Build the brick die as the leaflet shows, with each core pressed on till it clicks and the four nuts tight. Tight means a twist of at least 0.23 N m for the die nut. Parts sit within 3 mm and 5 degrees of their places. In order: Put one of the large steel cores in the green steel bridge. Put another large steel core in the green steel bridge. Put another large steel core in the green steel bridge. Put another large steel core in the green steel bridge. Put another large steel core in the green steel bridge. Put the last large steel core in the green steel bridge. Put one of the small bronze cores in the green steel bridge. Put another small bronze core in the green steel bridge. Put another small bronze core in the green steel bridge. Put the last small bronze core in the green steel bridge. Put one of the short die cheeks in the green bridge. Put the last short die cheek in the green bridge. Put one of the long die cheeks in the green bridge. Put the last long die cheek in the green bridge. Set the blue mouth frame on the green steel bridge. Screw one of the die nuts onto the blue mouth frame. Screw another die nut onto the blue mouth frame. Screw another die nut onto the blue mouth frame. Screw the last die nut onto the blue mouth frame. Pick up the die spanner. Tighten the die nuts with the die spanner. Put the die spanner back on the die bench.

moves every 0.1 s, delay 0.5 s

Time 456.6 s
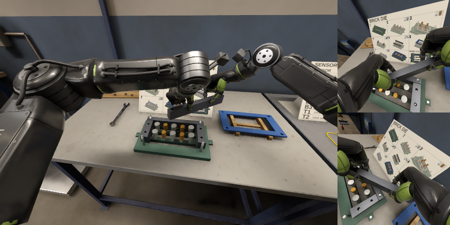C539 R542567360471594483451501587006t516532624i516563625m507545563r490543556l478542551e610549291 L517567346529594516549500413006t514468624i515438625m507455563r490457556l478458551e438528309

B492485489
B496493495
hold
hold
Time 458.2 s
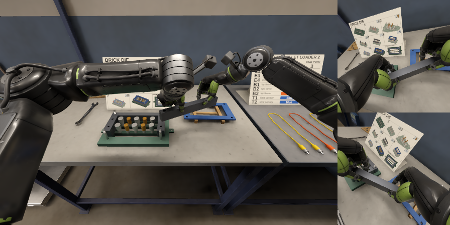C539 R531569356471594484457502590006t516533624i516563625m507545563r490543556l478542551e608548293 L505569344530594514543500410007t515468624i516438625m507455563r490457556l478458551e425531307

R452504480500513500500 L446504494500513500500e449518457
R453504480500513499500 L448504494500513500500e456517455
R456504481500512499500 L450503494500512500500
R461504484501510500500 L456504494500509500500
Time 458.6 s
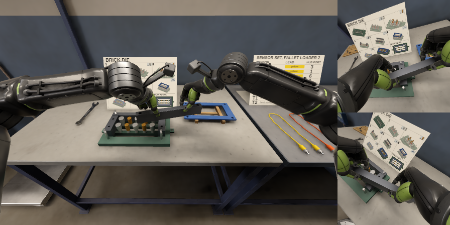C539 R510572348468594490475502597006t516533624i516563625m507545563r490543556l478542551e600544299 L482572341532594508525500403007t515468624i516438625m507455563r490457556l478458551e399538296

R470505488500507500500 L465503495501506500500
R483504493500504500500 L478503496
R493504496 L488503498
Rt501536481i507464481
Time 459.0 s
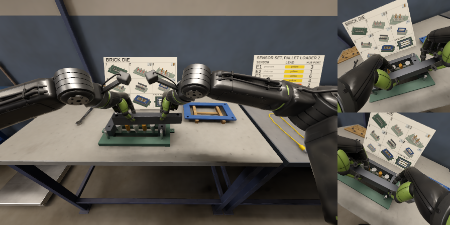C539 R488576340467594496493502600006t517532624i516563625m507545563r490543556l478542551e583540308 L461575339533594501506499400007t515468624i516438625m507455563r490457556l478458551e380545277

R504498500 L499496500
L499495500
hold
hold
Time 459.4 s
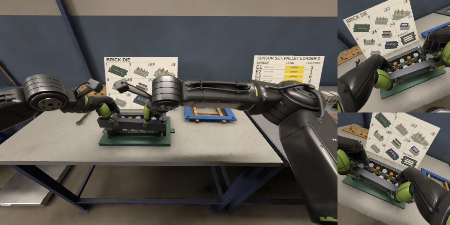C539 R478579337466594499500501600006t517532624i516563625m507545563r490543556l478542551e572540311 L450579337534594500500500400007t515468624i516438625m507455563r490457556l478458551e374549267

R503499501501497499500 L499498498501497500500
R502501502502495499500 L500500497502495500500
R503501502502497499500 L500500498502496500500
R504499501 L500499499
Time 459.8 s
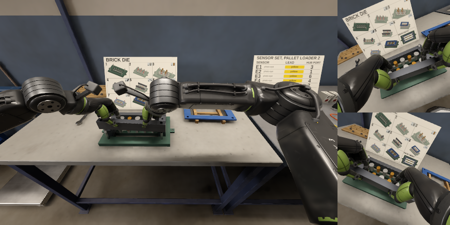C539 R477579337466594499500501600006t516533624i515563625m507545563r490543556l478542551e571540311 L450579337534594500500500400007t515468624i516438625m507455563r490457556l478458551e374549266

R504499500 L501499499
R504499499 L501499500
R504500499 L501499500
R504501500e501501500 L500499500
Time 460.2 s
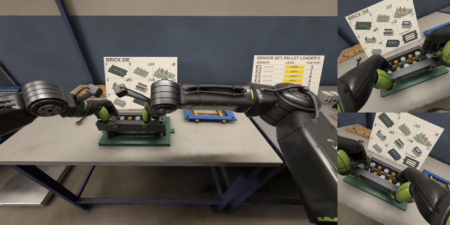C539 R477581338467594499495500600006t516533624i515563625m507545563r490543556l478542551e572541312 L450581336533594503504501400007t515468624i516438625m507455563r490457556l478458551e373550265

R503502500e501500500 L500501499
R503501499e501501500 L500501499
Re501501500 L500501499
hold
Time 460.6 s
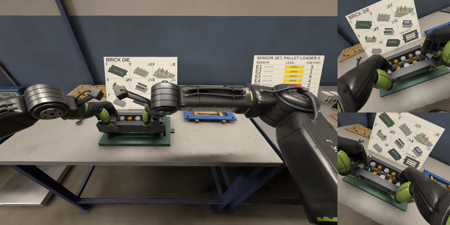C539 R477582338467594499495499600006t516533623i515563625m507545563r490543556l478542551e572542312 L450582336533594503505502400007t515468624i516439625m507455563r490457556l478458551e373550265

Rt501535482i507463480
hold
R503495500 L500498500
R503489500 L500493500
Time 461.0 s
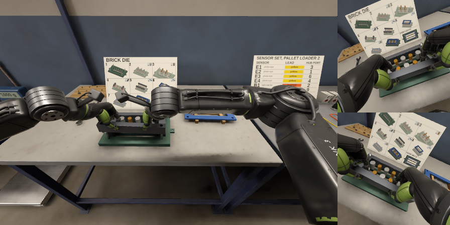C539 R477584338467594499495499600006t516533623i515563625m507545563r490543556l478542551e572543312 L450583336534594503504502400006t515468624i516439625m507455563r490457556l478458551e373551265

R503484499 L500488500
R503485499 L500486499
R504489499 L501488499
hold
L501494500
hold
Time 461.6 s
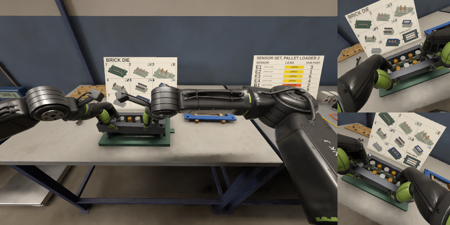C539 R477582338467594499495499600006t516533623i516563625m507545563r490543556l478542551e571542312 L450582336533594503505501400007t515469624i516439625m507455563r490457556l478458551e373550265

hold
R503498499 L501498500
R503500499 L501499500
R504500499 L501499499500500499500
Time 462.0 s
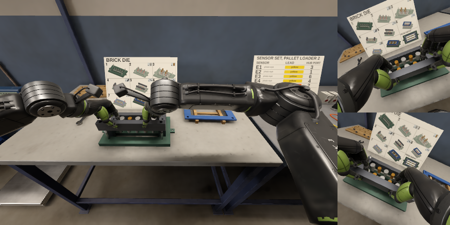C539 R477580338467594499495499600006t516533623i516563625m507545563r490543556l478542551e572541311 L450580336533594503505501400007t515469624i516439625m507455563r490457556l478458551e374550265

R504499499500500500500 L500498500
R503499499 L501498500
R503499499 L501499500
R504500499 L501499499
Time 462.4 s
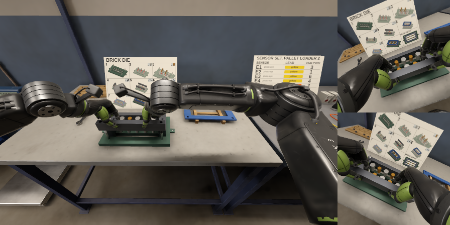C539 R477581338467594499495499600006t516533623i516563625m507545563r490543556l478542551e571541312 L450581336533594503505501400007t515468624i516439625m507455563r490457556l478458551e374550266

R504501499 L501500499
R503501499 L501501499
R503500499e499500500 L500501499
R503499499e500497499
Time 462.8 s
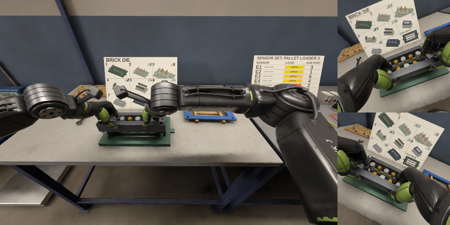C539 R477582338467594499496500600006t516533623i516563625m507545563r490543556l478542551e572542312 L450582336534594503504501400007t515468624i516438625m507455563r490457556l478458551e373551265

hold
hold
hold
R504501499 L501500499e500499500
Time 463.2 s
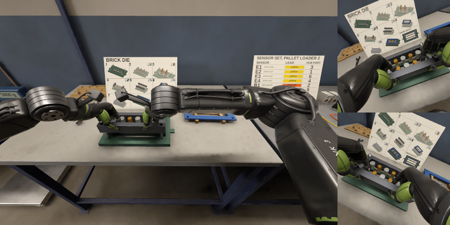C539 R477584338467594499496500600006t516533623i516563625m507545563r490543556l478542551e572543312 L450584336534594503504501400006t515468624i516438625m507455563r490457556l478458551e373551265

R504506499 L501506499e499501499
R504511499 L501511499e500501499
R503514499 L500513499
R503514499 L500513499
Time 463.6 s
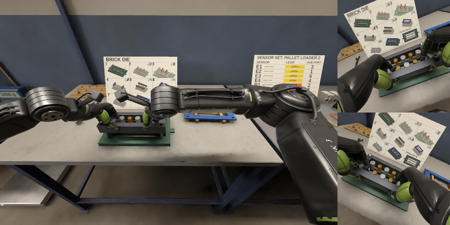C539 R477584337467594499496500600006t516533623i516563625m507545563r490543556l478542551e572542311 L450584336534594503504501400006t515468624i516438625m507455563r490457556l478458551e373551264

R503512499 L500512499
R504510499 L501509499
R504507499 L501507499
R504504499 L501504499
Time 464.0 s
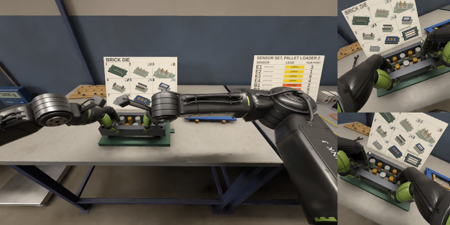C539 R477589338467594499496500600006t516533623i516563625m507545563r490543556l478542551e572545312 L450589336534594503504501400006t515468624i516438625m507455563r490457556l478458551e373552264

R503501499 L500501499
R503500499 L500499499
hold
hold
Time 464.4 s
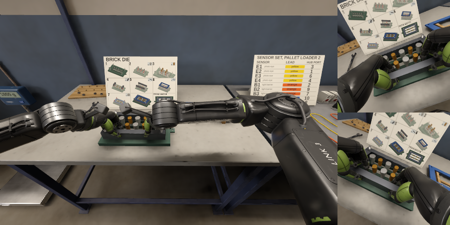C539 R477595338467594499496500600006t516533623i516563625m507545563r490543556l478542551e572548312 L450595336534594503504501400006t515468624i516438625m507455563r490457556l478458551e373554264

R501496499500500500500 L500496499500500500500
hold
Lt509461481
hold
R502496498 L501496498
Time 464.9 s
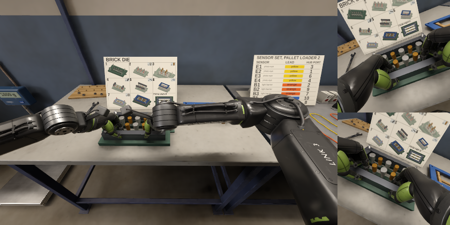C539 R477596338467594499496499600006t516533623i516563625m507545563r490543556l478542551e572549313 L450595337534594503504502400006t515468624i516438625m507455563r490457556l478458551e373554264

hold
L501496498500500500500
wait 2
R502500499t500519493i503480492 L501499499t504479493i503521492
R503502499t499500500i500499500 L501501499t499500500i500501500
R504502499500500499500t500498500i500502500 L501501499500499500500t500502500i500498500
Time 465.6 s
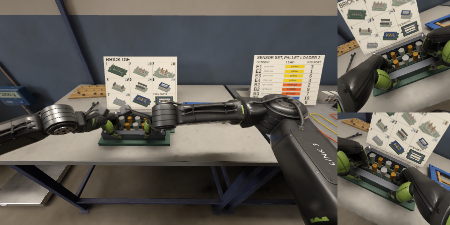C539 R477595338467594499496499600006t516533623i516563625m507545563r490543556l478542551e571549312 L449595336534594503504501400006t515468624i516438625m507455563r490457556l478458551e373554263

R503502499t499496500i500504500 L501502499t500504500i500496500
Rt499496500i500504500 Lt501507499i500494499m500500502r500501502l500501501
Rt500497500 Li500494500m500501505r500501504l500501504
Rt500496500i500499500m500499504r500499502l500499501 Lt500502500i500497500m499500506l500502505
Ri500499500m500500506r500498506l501498505 Lm499500506r500501506l501503506
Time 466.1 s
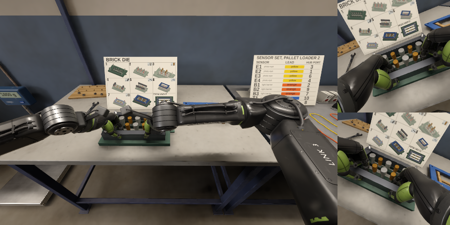C539 R477596338467594500496499600009t516531624i516566626m507545563r490543556l478542551e572549313 L449595337534594504504502400010t515470625i515436626m507455563r490457556l478458551e372554264

Rm500500506r500499505l501499504 Lm500500506l501502507
Rt500499501m499500506r500499503l501498504 Lt500499500i499498500m500501504r500501504l501501508
R501497499m499500502r500500502l501499504 L501499499m500500503r500500502
R501494499m500500503r500500502 L501495499i499497501r500500502l500499504
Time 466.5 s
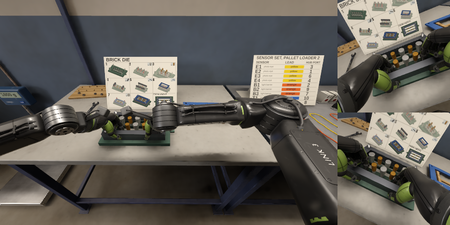C539 R477596338467595500496499600014t515527624i516569625m507544564r490542556l478542551e571550313 L449596337534594504504502400017t515477624i516433625m507456568r490458559l478459554e372554265

R501490499i499500500m500500502r500500503 L500491499m500500501l500499501
R501487499l500500502 L501487499l500499498
R501482499m500500502r500500502 L502482499i499500500l500500496
R501478499r500500502 L502478499i500502499l500500497
